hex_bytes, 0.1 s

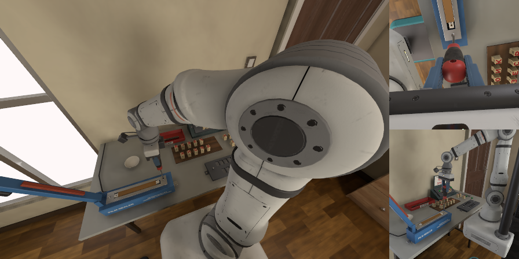R -159 461 321, -1 100 1, -26 -1 97, 31. Base. Camera 724, 0 67 74, 100 0 0

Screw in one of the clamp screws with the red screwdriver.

8027FB7FA80580752FFF8800800800
